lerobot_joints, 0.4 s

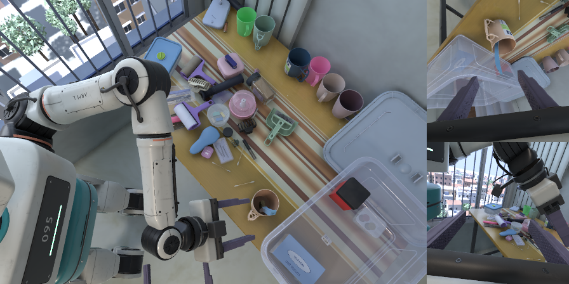R joints 24 25 -8 102 -64 90 -62, 392 -66 264, -20 98 -7, 98 20 5, 128. L joints 118 8 -115 103 -113 82 -75, 558 51 239, 71 22 -67, -18 97 14, 80. Torso joints 318. Camera 473 9 986, -1 31 -95, 100 6 0
{"right_j1.pos": 23.9, "right_j2.pos": 25.4, "right_j3.pos": -7.5, "right_j4.pos": 102.1, "right_j5.pos": -63.7, "right_j6.pos": 89.8, "right_j7.pos": -62.0, "right_grip.pos": 100, "left_j1.pos": 117.6, "left_j2.pos": 8.1, "left_j3.pos": -114.8, "left_j4.pos": 103.2, "left_j5.pos": -112.9, "left_j6.pos": 81.8, "left_j7.pos": -75.4, "left_grip.pos": 63, "t1.pos": 317.5}

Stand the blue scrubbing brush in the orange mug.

{"done": true}
